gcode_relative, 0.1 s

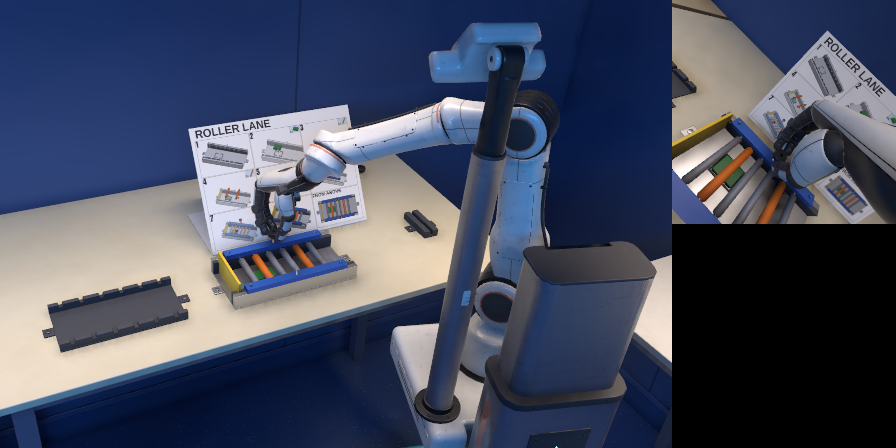R 420 420 84, 2 2 -100, 84 54 2, 19, tips 21 46 177, 34 86 178, 9 87 178, -15 61 79, -31 59 72. Base. Camera -1006 612 1054, 81 -19 -55, -18 -98 7

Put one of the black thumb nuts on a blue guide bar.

G91 G1 X-0.1 Y0.1 Z-2.6 A0.0 B0.0 C0.0 S3.7
